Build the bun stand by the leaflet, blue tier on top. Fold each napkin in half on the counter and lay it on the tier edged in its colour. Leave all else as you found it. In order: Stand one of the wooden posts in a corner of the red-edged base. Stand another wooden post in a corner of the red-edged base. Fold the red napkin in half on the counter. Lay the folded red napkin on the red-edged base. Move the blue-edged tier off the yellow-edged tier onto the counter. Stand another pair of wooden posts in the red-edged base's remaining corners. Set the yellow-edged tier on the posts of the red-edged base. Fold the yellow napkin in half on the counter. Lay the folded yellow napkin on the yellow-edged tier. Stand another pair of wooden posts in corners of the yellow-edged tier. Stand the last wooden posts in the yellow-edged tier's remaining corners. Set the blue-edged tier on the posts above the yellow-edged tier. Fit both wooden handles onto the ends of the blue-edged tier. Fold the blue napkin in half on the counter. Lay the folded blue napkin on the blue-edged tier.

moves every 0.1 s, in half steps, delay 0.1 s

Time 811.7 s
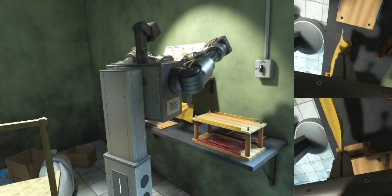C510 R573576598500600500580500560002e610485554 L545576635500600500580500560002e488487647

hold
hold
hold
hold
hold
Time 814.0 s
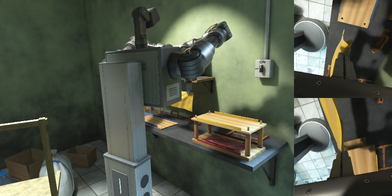C510 R572555598500600500580500560002e609463554 L545555635500600500580500560002e488465646

R500478500e501474504 L500478500e503472503
hold
hold
hold
hold
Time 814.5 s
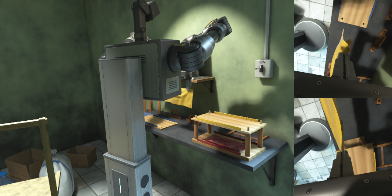C510 R572551598500600500580500560002e610460555 L545551635500600500580500560002e488461646

hold
hold
hold
B500500498
B500500489
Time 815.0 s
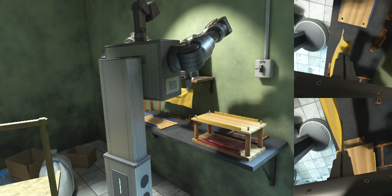C510 R573551598500600500580500560002e610460554 L545551635500600500580500560002e488461646

B500500476
R503500497 B500500462
L505498495 B500500450
B500500440
R503500495 B500500433
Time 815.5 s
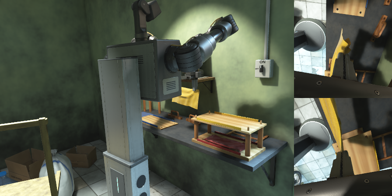C510 R585551586500600500588500548002e615460537 L563551626500600500588500547002e508461645

L501500498 B500500426
B500500423
B500500424
B500500426
B500500432
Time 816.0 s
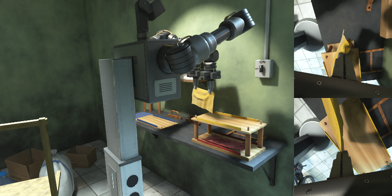C510 R601551557500600500598500522002e617460502 L592551602500600500598500522002e544461636

B500500441
B500500451
B500500463
R499498504 L497500505 B500500477
B500500489
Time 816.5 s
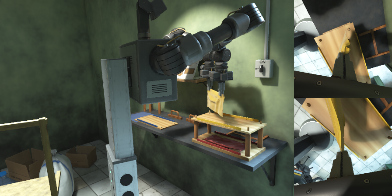C510 R607551539500600500600500505002e614460482 L605551584500600500600500505002e564461626

R499500504 L497500505
hold
hold
hold
hold
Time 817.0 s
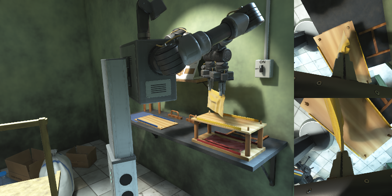C510 R607551539500600500600500505002e613460481 L605551585500600500600500505002e564461626

hold
hold
hold
R509500502500496500500 L502500499500496500500
R519502503500490500500 L505502496500490500500
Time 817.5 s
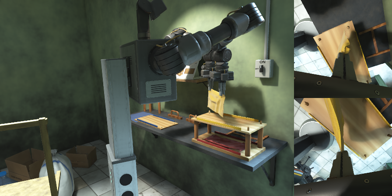C510 R608551539500600500600500506002e613460481 L605551585500600500600500506002e564461626

R534502503500482500500 L509504493500482500500
R543504505500478500500 L511504493500478500500
R548504508500476500500 L511504493500476500500
R548504508500476500500 L511502493500476500500
R548504508500476500500 L511504493500474500500
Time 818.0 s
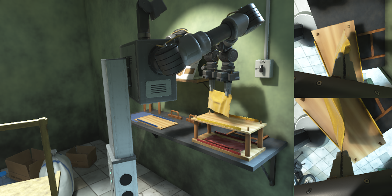C510 R618552540500600500597500524002e613461483 L607552583500600500597500524002e566463624

R546504508502476499500 L511504493500474500500
R548504508501474498500 L512504492500476500500e506496486
R549504505499474498500 L512504492500476500500e505484480
R547502506500474500500 L512502492502476499500
R545504506500476500500 L511504493500474500500
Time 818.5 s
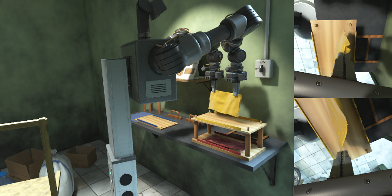C510 R630553542500600500589500545002e613462486 L611553581500600500589500545002e568463620

R548504508500476500500 L511504493500476500500
R548504508500476500500 L511504495500476500500
R542504509502480499500 L512506497500480500500
R534508509501486498500 L513508501499486498500
R524512510 L514510505499492498500
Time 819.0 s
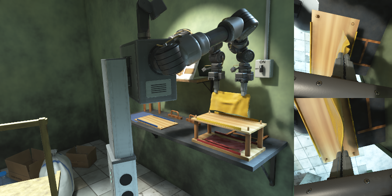C510 R641555544500600500579500561002e611464492 L614555580500600500580500561002e570465618

R515512510 L513512509
R511512509500500500500 L511512509
R508508506 L508510506
R505504503 L503504503
hold
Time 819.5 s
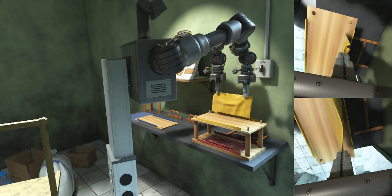C510 R644557546500600500579500561002e611467495 L616557582500600500579500562002e570467618

hold
hold
L500500500
hold
hold
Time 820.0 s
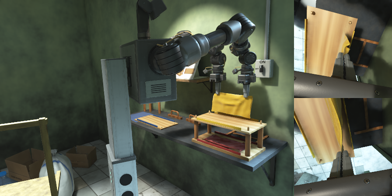C510 R644557546500600500579500561002e611467495 L616557582500600500579500562002e570467618

hold
hold
hold
hold
hold
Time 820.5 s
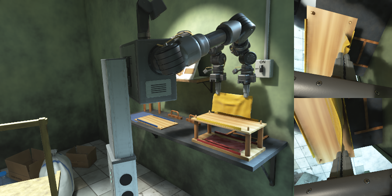C510 R644557546500600500579500561002e611467495 L616557582500600500579500562002e570467618

hold
hold
hold
hold
R500502500 L500502500
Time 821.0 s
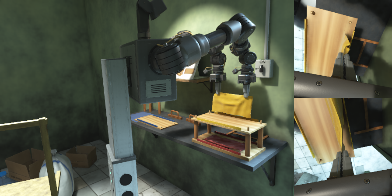C510 R644557546500600500579500561002e611467495 L616557582500600500579500562002e570467618

R499506498 L499506498
R499510498 L499510498
R499514498 L499512498
R499516498 L499514498
R499516496 L498514499
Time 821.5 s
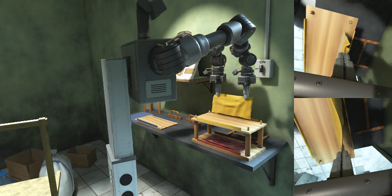C510 R644560546500600500579500561002e612469495 L616560582500600500579500562002e571469618

R499514496 L498514499
R499512496 L498514499
R497512497 L499516496
R496514495 L498514492502500499500
R495514491501500498500 L495514491
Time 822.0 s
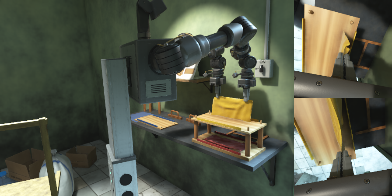C510 R644564545500600500579500561002e613471494 L616564581500600500579500562002e572472618

R493514489 L493514489501500498500
R492514488503500497500 L492514488501500498500
R490514488 L492514488503500497500
R490516488503500497500 L490516488503500497500
R490518488 L489516489503500495500e503502495
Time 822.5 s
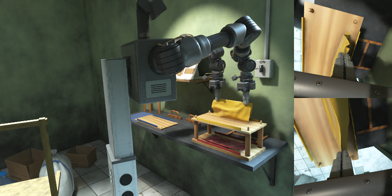C510 R642568542503600503579496561002e615472489 L613568578503600502579496562002e573474617

R489518489503500495500 L486516487503500495500
R486516487503500495500 L486516487503500495500
R484516488505500495500 L484518488503500495500
R484518488505500495500 L484518488505500495500
R484520488505498495500 L484518488505500495500
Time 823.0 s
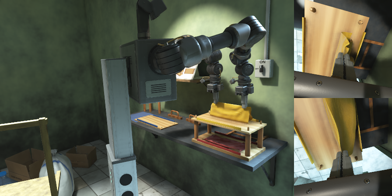C510 R639572539507600505579491561002e617473483 L610572575507600505578491562002e574475616

R484518488505500495500 L484520488505500495500
R484518488503500495500 L484520488505500495500
R484518488503500495500 L484518488
R484518488505500495500 L484516488503500495500
R484518488505500495500 L485518490505500495500
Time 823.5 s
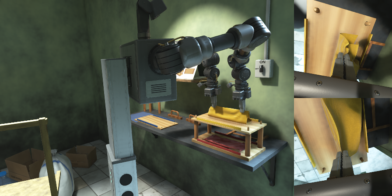C510 R634577536512599509578485561002e619475478 L606577572512599509578485561002e576478614

R484518488505500495500 L484518488505500495500
R487518489505500495500 L487516489505500495500
R487516489507500494500 L487516491506500492500
R487516491506500492500 L487516491506500492500
R487514491506500492500 L487514489506500492500
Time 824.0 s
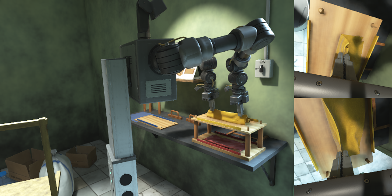C510 R631581533517598514577478560002e621477474 L603581569517598513577478560002e578481609

R487514491506500492500 L489514491506500492500
R487514491506500492500 L487514491506500492500
R487514489506500492500 L487514491506500492500
R489514491506500492500 L489514491506500492500
R489514491506500492500 L489516489506500492500
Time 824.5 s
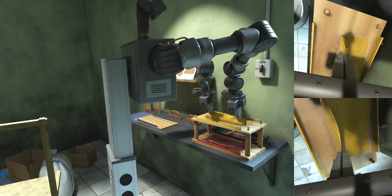C510 R628585531524595519575470559002e622480470 L600585567524595518575470559002e580484603

R487514491506500492500 L487514491506500492500e509506464
R487514489506500492500e505520486 L487514489506500492500
R487514491505500495500e506530484 L489512491507500494500
R489512491505500495500e506530478 L487512491505500495500
R492510492505500495500 L490510492505500495500
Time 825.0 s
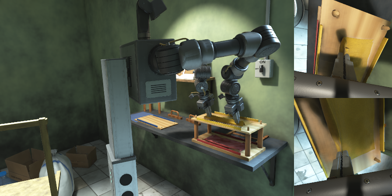C510 R625588529529593523573463557002e623486467 L597588564530593523573462557002e582486595

R490510492503500495500 L490508494e504500470
R490508494503500495500 L490508492503500497500e503488466
R490506494 L490506494503500495500e503490464
R492506494503500497500 L492506494e502498470
R495504495 L495504495501500498500
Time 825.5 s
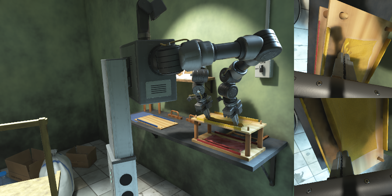C510 R623590527533591526572458556002e624489465 L595590563533591526571458556002e583485587

L498504499
hold
hold
hold
hold
R498498499500500500511 L498500499500500500511
